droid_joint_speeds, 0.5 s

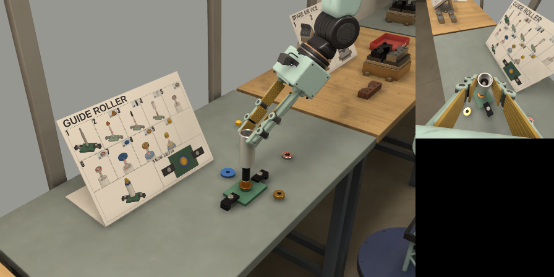R joints 32 41 136 0 -37 0, 668 -397 197, 55 -34 -76, -53 -85 0, 44. Torso joints 294. Camera 1548 197 816, -65 -56 -52, -64 77 -1

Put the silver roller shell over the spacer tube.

[0.00, 0.20, -0.01, 0.00, -0.18, 0.00, 0.80, 0.000]
